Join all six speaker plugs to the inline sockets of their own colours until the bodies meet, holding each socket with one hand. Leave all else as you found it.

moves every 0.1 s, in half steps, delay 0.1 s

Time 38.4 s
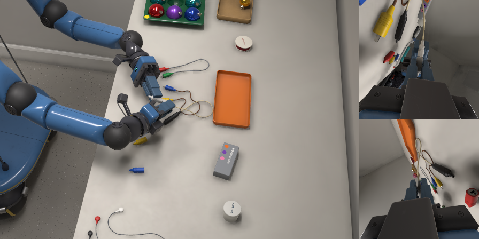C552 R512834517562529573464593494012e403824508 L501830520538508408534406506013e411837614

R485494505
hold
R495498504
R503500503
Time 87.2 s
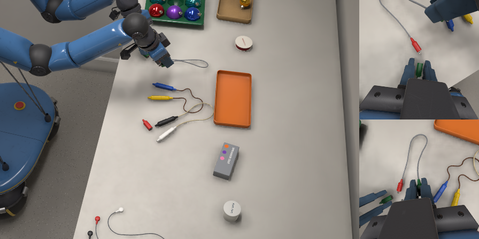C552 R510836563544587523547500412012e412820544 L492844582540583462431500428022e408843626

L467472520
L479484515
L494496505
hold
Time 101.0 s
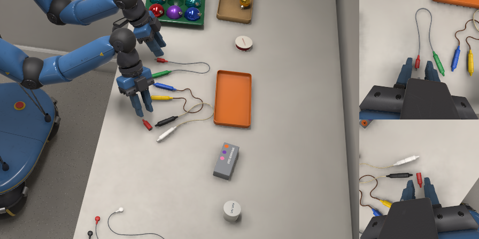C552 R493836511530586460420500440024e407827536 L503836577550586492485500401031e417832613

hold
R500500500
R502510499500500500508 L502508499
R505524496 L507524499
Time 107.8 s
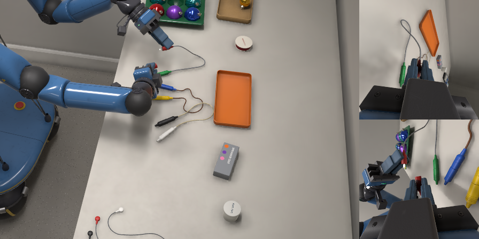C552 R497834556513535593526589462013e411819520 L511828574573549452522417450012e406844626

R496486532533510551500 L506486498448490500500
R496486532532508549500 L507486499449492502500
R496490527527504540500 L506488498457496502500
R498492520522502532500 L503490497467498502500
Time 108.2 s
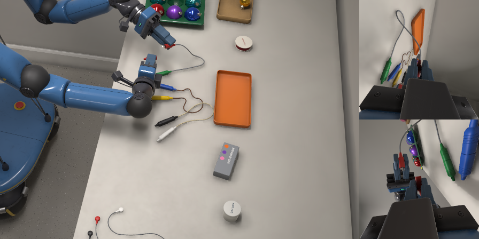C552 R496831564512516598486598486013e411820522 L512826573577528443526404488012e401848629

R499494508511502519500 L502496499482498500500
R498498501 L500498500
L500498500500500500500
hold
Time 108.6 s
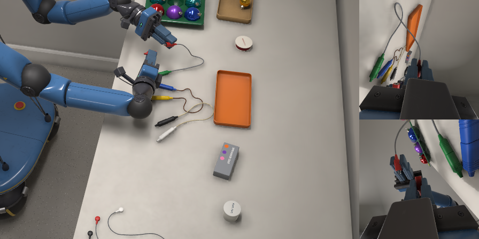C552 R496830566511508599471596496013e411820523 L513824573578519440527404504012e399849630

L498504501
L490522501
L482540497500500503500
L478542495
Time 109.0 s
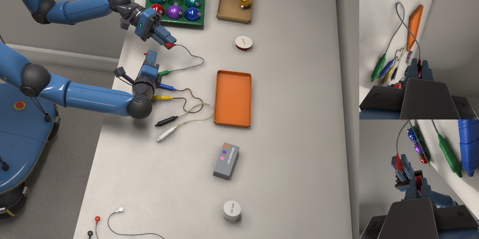C552 R496830566511508599471596495013e411820523 L511828573577520440527404503012e396850631

L478532495
L483518496
L492504497
L495498497
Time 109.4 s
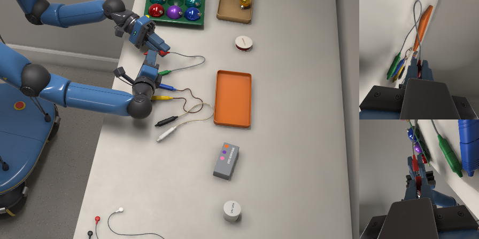C552 R496830566511508599471596495013e411820523 L508834572577520440528404504012e392852632

L494498500
L494498500
L493496498
L492496497
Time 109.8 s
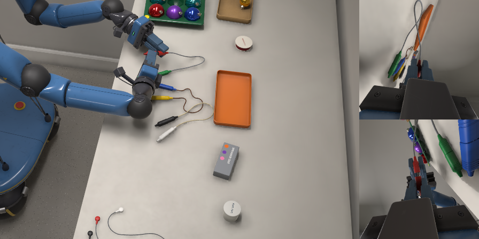C552 R495830566511508599471596495013e411820523 L507834572577521440528404504012e392852632

L492496497
hold
L495496497
hold
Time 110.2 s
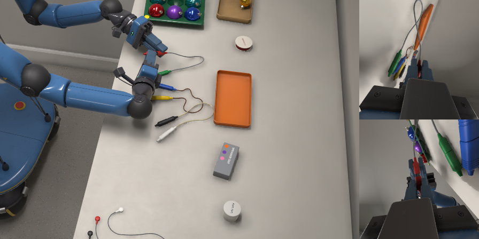C552 R495830566510508599471596495013e411820523 L506833572578521441528404503012e391852632

hold
R504500502 L492496497
L488494495
L484494493
L482492491
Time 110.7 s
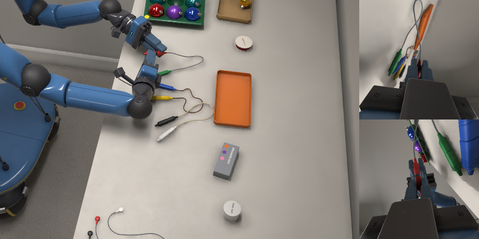C552 R495830566509508599471596495013e411820523 L505833571578521441528404503012e390853632

L481492490
L484494493
L485494492
hold
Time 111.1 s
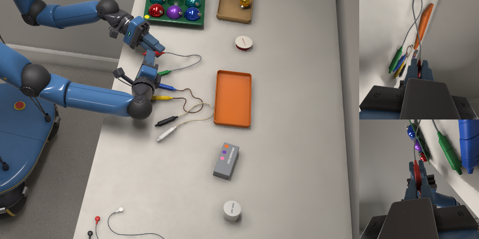C552 R494830566509507599471596495013e411820523 L504833571579521442528404503012e390853632

L493496495
L499498498
L504500502
L507500505
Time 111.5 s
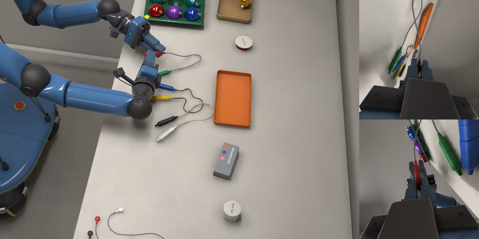C552 R495830566510508599471596495013e411820523 L504833571578521441528404504012e390853632

L505500503
hold
hold
R499500498500500500513
hold
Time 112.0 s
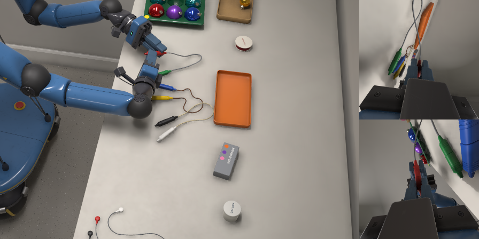C552 R496830566511508599471596496013e411820523 L505833571577521440528404504012e391852632

hold
hold
hold
R498498501
hold
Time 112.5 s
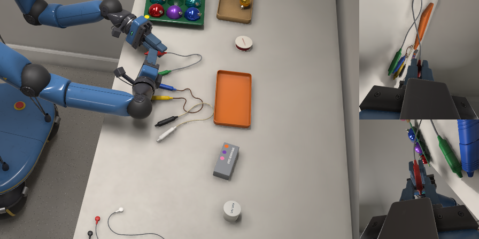C552 R496830566511508599471596496026e411820523 L505833571577521440528404504012e391852632

hold
R499500496
R497498481
R496496467499500498500
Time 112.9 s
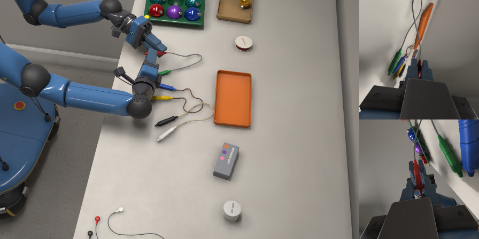C552 R496830566511508599471596495026e411820523 L505833571577521440528404504012e391852632

R492494457489504493500
R490494454477508488500 L500500500503500500500
R487496466467510486500 L498502501516500500500
R489494483462510483500 L500504503530502498500
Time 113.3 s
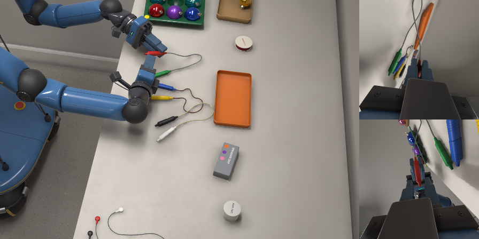C552 R494829556516519597477596485026e406825520 L505833571577522440528404501012e391852631

R491494489459510480500 L503508503544506496500
R492496491459510480500 L504510505556510497500
R491496492460510481500 L504510505560512499500
R489494491460510481500 L502512506560514499500
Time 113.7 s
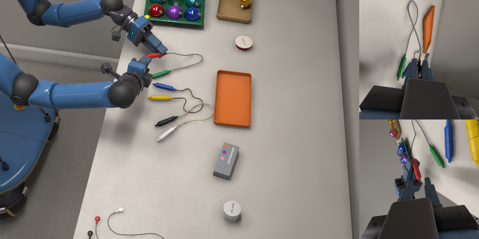C552 R492828554527542587487591460026e403829521 L506835572575538446525408471012e396850629

R491494489460510481500 L501512507558516500500
R491494489459510483500 L501508507557518502500
R491492489458510481500 L502508506555520503500
R491492487459510480500 L502510506556522505500
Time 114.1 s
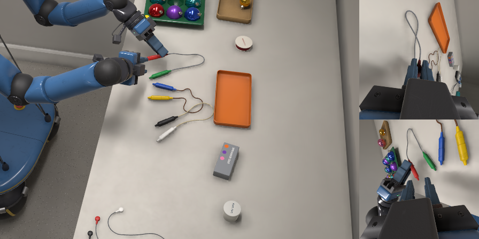C552 R490827552541562567495575434026e399833525 L506837573570559459518430431012e403845624

R491490487460508481500 L501508507555524506500
R491490487459508483500 L501506507553526507500
R490490488459510483500 L501508507553528510500
R490488488459510483500 L499510508550528513500
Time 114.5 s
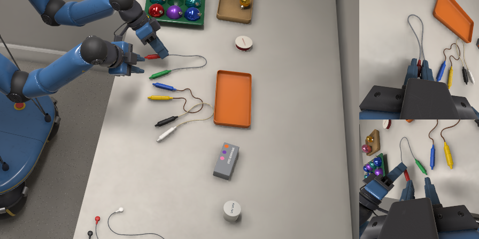C552 R488825548555572542499551414026e397836531 L507840575561576476505466406012e411839618

R491488487459510483500 L499522508542526512500
R491486487459508483500 L500534506532520510500
R492488488464508486500 L500532503520512504500
R494492492472506489500 L500524500
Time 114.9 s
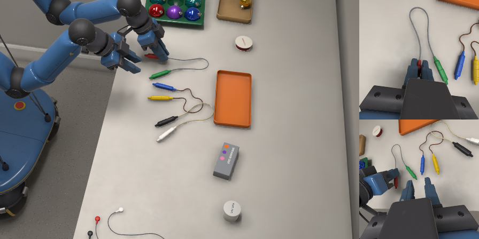C552 R485822545568572512497518402026e393840539 L507846576550586492486499401012e415833614

R496494495485504495500 L498514501
hold
R500500500
hold
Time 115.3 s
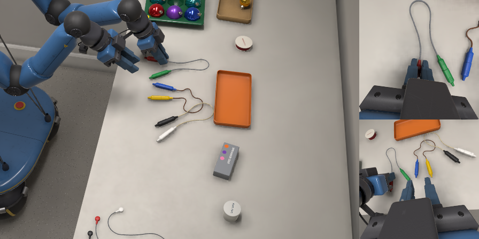C552 R485821544571571503495509401026e392841540 L507848577550586493485501401012e415834614

L502500499500500500514
hold
hold
hold
hold
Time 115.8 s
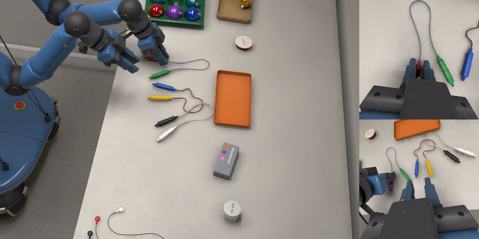C552 R485821544571571503495509401026e392841540 L507848577550586493485501401024e415834614

hold
hold
hold
L497496500
L493480501
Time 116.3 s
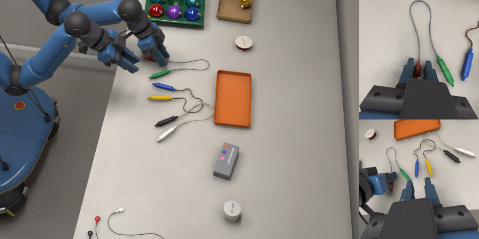C552 R485821544571571503495509401026e392841540 L507848577550586493485501401026e415834614

L488460505
L485442513498504494500
L484430524492510488500
L486426539489516481500
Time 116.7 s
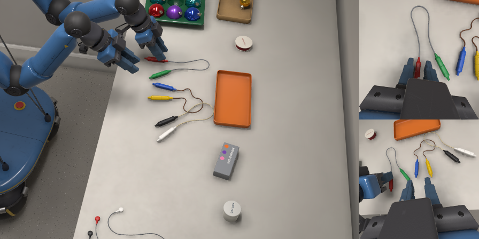C552 R485822544571571503495509401026e392841540 L505840578552585492484500401026e415834614

L488428544489518475500
L491440539491516477500
L493452529492512481500
L496474517497506490500
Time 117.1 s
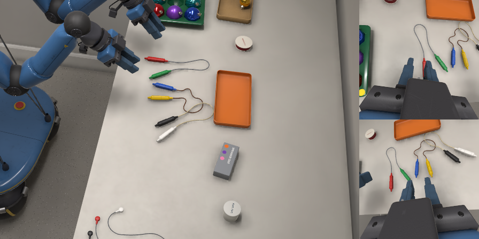C552 R485821544571571503495509401026e392841540 L502825586563574478471496404026e413838621

hold
L500500500500500500500
hold
hold
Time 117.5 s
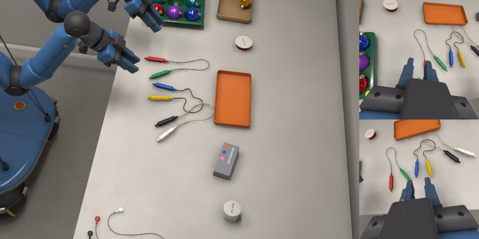C552 R485822544571571503495509401026e392841540 L501821588566571475468496405026e413839623

hold
hold
hold
hold
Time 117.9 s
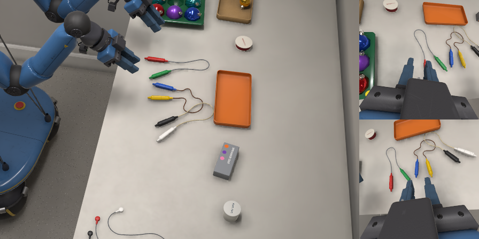C552 R485821544571571503495509401026e392841540 L501821589566571475468496405026e413839623

hold
hold
hold
hold
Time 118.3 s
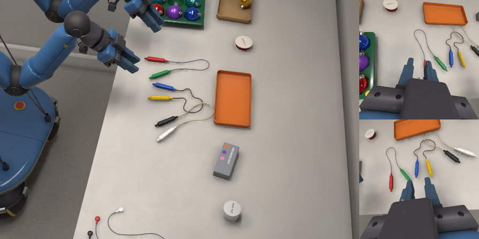C552 R485821544571571503495509401026e392841540 L501821588566571475468496405026e413839623

done
